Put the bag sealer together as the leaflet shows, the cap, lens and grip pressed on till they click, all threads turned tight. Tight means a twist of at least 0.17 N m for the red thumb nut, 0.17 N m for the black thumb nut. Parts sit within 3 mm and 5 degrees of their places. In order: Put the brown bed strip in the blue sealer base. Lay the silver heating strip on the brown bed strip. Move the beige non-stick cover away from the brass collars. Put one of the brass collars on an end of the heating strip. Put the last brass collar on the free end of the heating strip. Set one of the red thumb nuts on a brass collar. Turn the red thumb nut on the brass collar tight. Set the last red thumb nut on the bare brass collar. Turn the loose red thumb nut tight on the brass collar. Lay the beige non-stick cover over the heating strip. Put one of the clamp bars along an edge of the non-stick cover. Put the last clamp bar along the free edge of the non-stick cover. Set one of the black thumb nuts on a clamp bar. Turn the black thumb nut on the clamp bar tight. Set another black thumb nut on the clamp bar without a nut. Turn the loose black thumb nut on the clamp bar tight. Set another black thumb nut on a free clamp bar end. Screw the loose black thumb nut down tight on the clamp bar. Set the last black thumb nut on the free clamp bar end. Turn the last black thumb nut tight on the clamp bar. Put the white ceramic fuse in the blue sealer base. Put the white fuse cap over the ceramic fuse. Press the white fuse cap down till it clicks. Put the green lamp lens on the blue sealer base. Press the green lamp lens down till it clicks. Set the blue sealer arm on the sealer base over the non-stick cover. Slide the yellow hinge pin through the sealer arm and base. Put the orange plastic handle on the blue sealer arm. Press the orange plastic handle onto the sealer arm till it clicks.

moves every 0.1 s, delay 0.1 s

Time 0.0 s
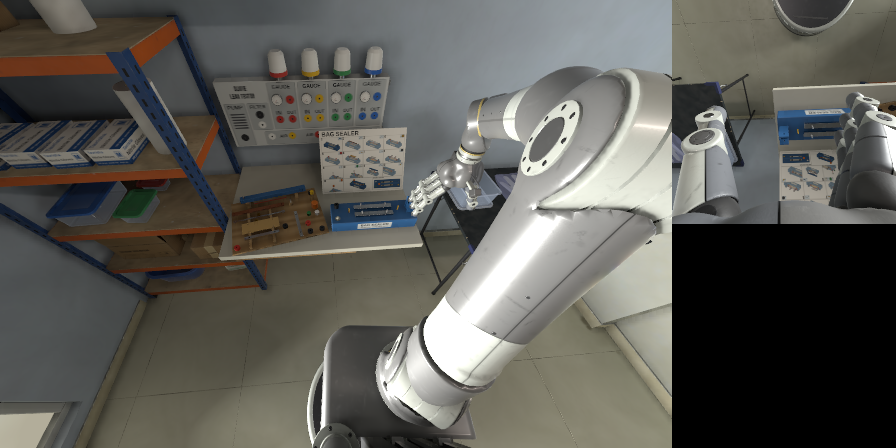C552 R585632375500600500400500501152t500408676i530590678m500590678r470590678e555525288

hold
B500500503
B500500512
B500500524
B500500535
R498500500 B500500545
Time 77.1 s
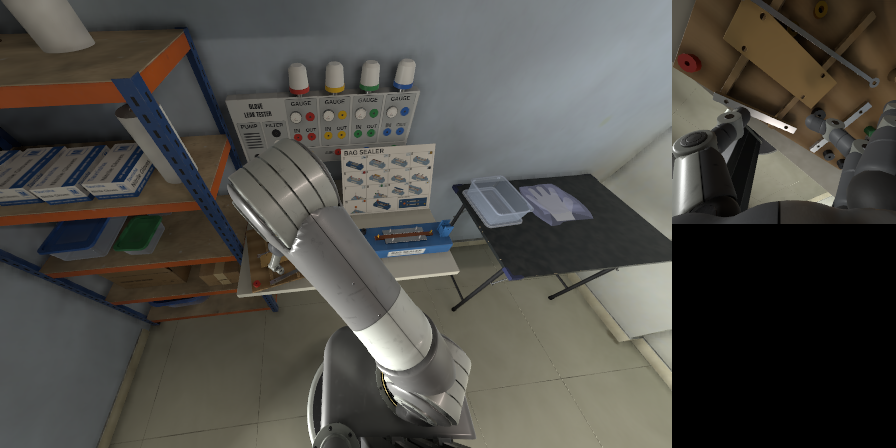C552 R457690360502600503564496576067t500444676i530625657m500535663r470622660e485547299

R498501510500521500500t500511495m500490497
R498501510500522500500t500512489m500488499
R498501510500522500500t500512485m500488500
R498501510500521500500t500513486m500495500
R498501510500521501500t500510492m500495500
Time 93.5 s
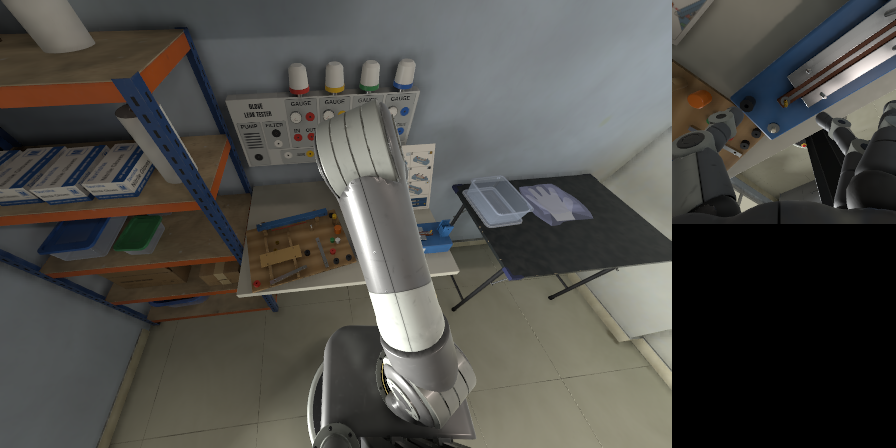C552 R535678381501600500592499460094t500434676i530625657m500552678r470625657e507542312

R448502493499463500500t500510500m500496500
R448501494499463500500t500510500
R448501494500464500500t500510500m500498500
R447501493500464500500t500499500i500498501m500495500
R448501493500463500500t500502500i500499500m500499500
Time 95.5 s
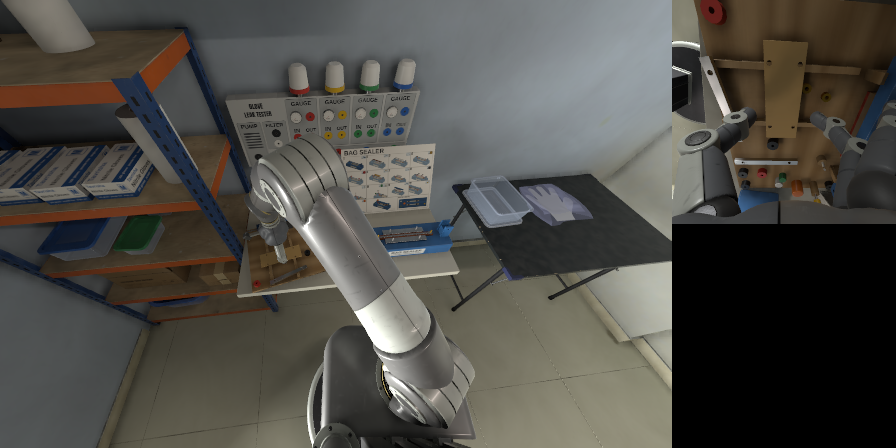C552 R446691370500600503468498595074t500450676i530625657m500547678r470625657e489552312

hold
R500503500
R500507500500500501500
R500512500
R500516500
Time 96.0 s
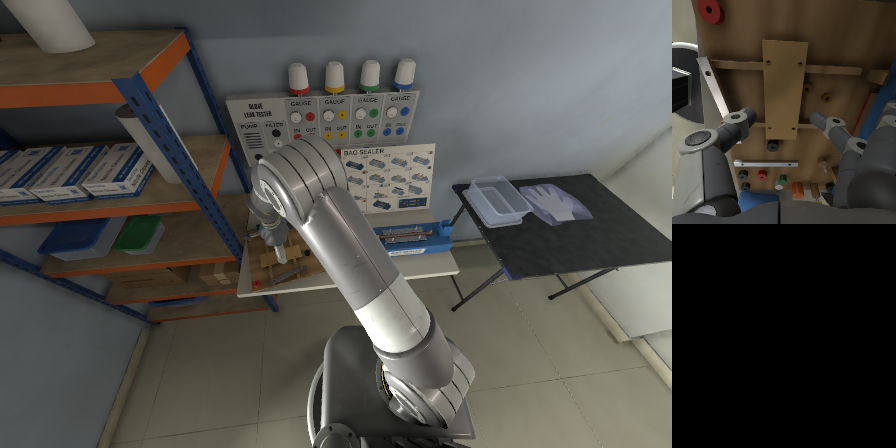C552 R446693370499600503468497595074t500450676i530625657m500547678r470625657e489554313

R500516499
R500514499499500501500
R500509499
R500507500r500496503
R500506500498499499500r500495505
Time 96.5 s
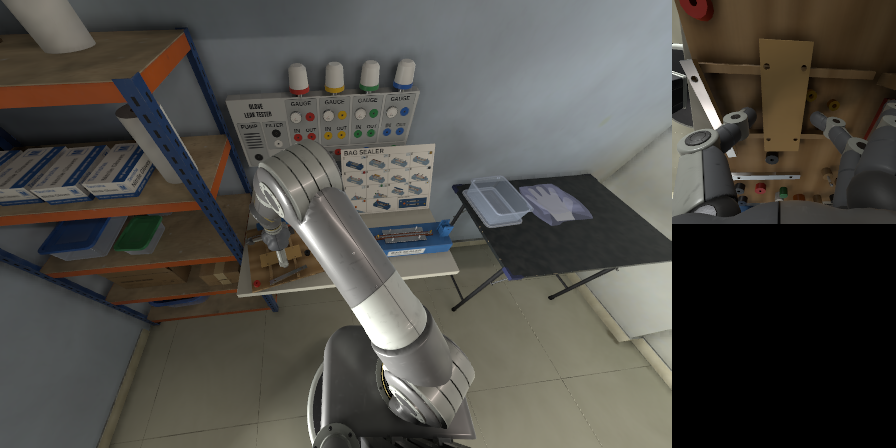C552 R446700370498600504469496595074t500450676i530625657m500547678r470630651e487557315

Rr500493507
Rt500508500m500492500r500493507
R501501501t500512500m500488500r500497503
Rt500503500i500499501m500496500r500498501
Rt500507499i500496503m500491499r500496503
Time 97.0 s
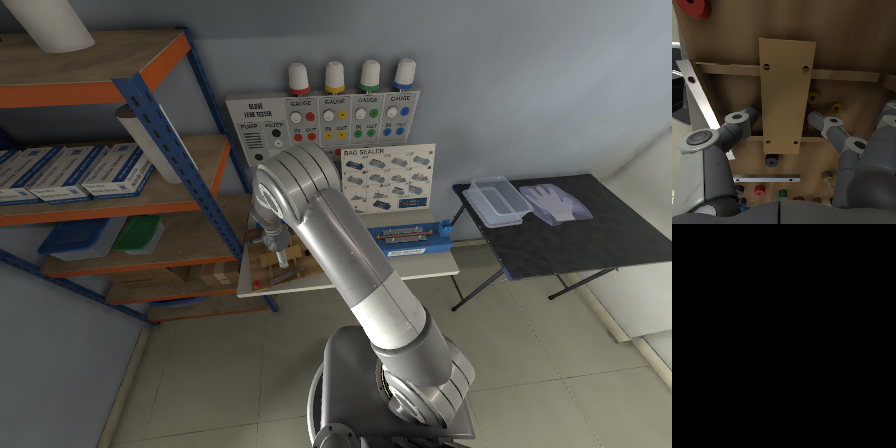C552 R446701369499600502468498595060t500456676i530625657m500539678r470625657e487558316

Rt500511498i500493506m500486497r500493506
Rt500512498i500493506m500485497r500492506
Rt500512498i500492506m500486497r500492506
Ri500492506r500492506
Ri500492506r500492505
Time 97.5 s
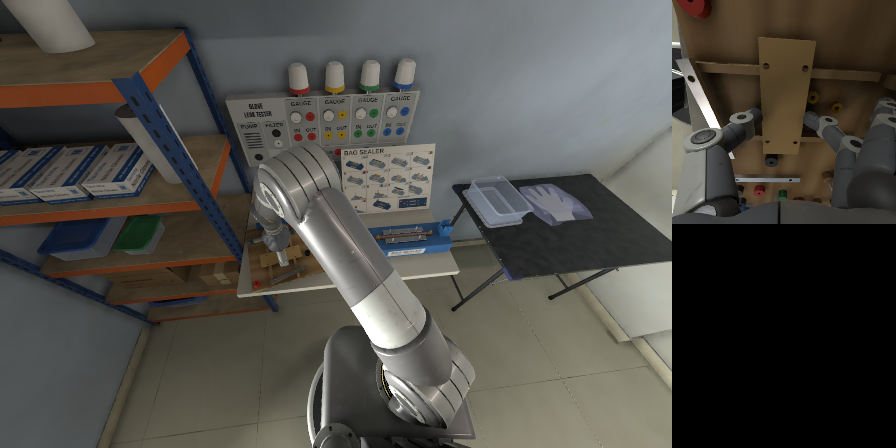C552 R446701369499600502468498595054t500459675i530615665m500536678r470614665e487558316

Ri500492505r500492505
Ri500493505r500492505
Rr500492505
Ri500496502r500492505
Ri500501499m500485497r500492504
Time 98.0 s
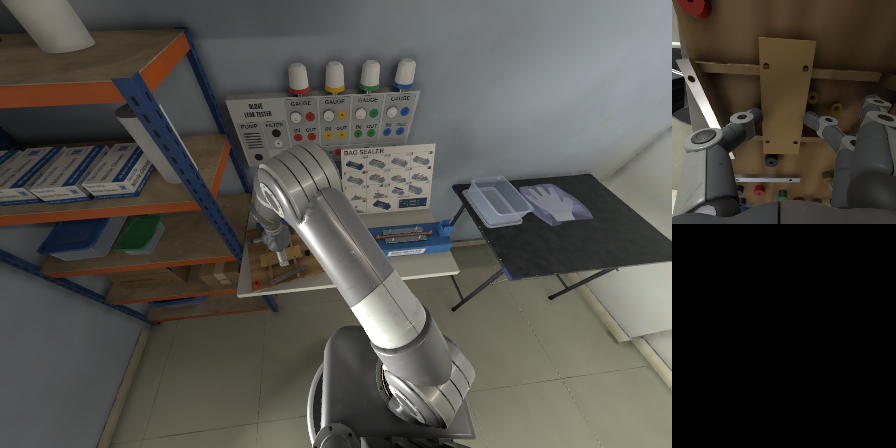C552 R446701369499600502468498595054t500459676i530606672m500536678r470603673e487558316

hold
R501498499i500498501r500496502
R501494499r500496502
R501485497
R502474495
